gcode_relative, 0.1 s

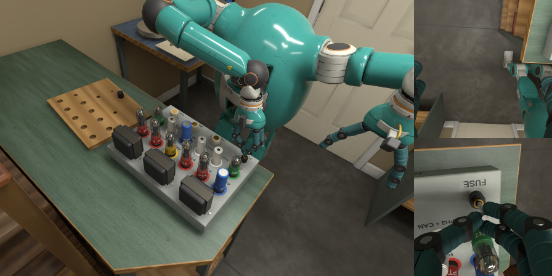R 344 155 114, 9 22 -97, 0 97 22, 0, tips 0 -8 145, 12 8 147, -12 3 146. L 342 401 273, 0 0 -100, 0 -100 0, 126, tips 0 75 145, 12 -74 147, -12 -74 147. Base. Camera 824 298 650, -59 -35 -73, -61 79 11

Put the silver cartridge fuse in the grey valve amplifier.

T1 G91 G1 X-0.3 Y0.1 Z-2.1
